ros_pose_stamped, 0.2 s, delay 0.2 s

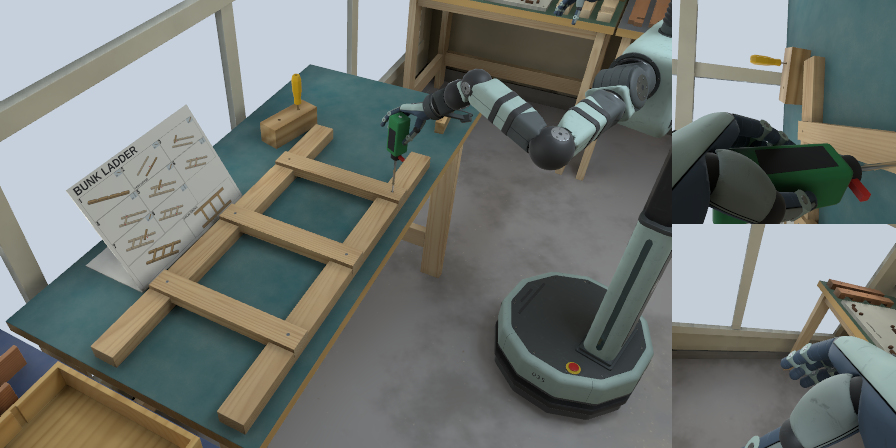R 504 -480 236, 19 42 -89, 91 -42 0, 78, tips 12 -6 104, 18 84 105, 3 84 106, -10 85 103. L 476 499 236, 20 44 -88, -96 27 -8, 36, tips 12 -20 105, 21 -69 106, 4 -69 107, -12 -93 101. Base. Camera -271 1571 1102, 50 -55 -67, -74 -67 0
right_pose: {position: {x: 0.5043, y: -0.4798, z: 0.2363}, orientation: {x: -0.819, y: -0.523, z: -0.200, w: 0.128}}
right_gripper: {position: 0.0778}
right_thumb: {thumb_x: 0.0123, thumb_y: -0.0059, thumb_z: 0.1044}
right_index: {index_x: 0.0181, index_y: 0.0844, index_z: 0.1052}
right_middle: {middle_x: 0.0030, middle_y: 0.0845, middle_z: 0.1057}
right_ring: {ring_x: -0.0105, ring_y: 0.0849, ring_z: 0.1026}
left_pose: {position: {x: 0.4765, y: 0.4989, z: 0.2355}, orientation: {x: -0.594, y: 0.765, z: 0.117, w: 0.220}}
left_gripper: {position: 0.0358}
left_thumb: {thumb_x: 0.0117, thumb_y: -0.0202, thumb_z: 0.1048}
left_index: {index_x: 0.0211, index_y: -0.0685, index_z: 0.1061}
left_middle: {middle_x: 0.0036, middle_y: -0.0686, middle_z: 0.1066}
left_ring: {ring_x: -0.0117, ring_y: -0.0933, ring_z: 0.1007}
base: {forward: 0.0000, left: 0.0000, turn_left: 0.000}

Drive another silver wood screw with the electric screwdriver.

right_pose: {position: {x: 0.5042, y: -0.4798, z: 0.2363}, orientation: {x: -0.819, y: -0.523, z: -0.200, w: 0.128}}
right_thumb: {thumb_x: 0.0123, thumb_y: -0.0067, thumb_z: 0.1044}
right_index: {index_x: 0.0181, index_y: 0.0845, index_z: 0.1052}
right_ring: {ring_x: -0.0105, ring_y: 0.0847, ring_z: 0.1026}
left_pose: {position: {x: 0.4760, y: 0.4990, z: 0.2179}, orientation: {x: -0.595, y: 0.764, z: 0.116, w: 0.221}}
left_gripper: {position: 0.0208}
left_thumb: {thumb_x: 0.0152, thumb_y: -0.0570, thumb_z: 0.0887}
left_index: {index_x: 0.0191, index_y: -0.0501, index_z: 0.1031}
left_middle: {middle_x: 0.0036, middle_y: -0.0544, middle_z: 0.1035}
left_ring: {ring_x: -0.0114, ring_y: -0.0925, ring_z: 0.1010}
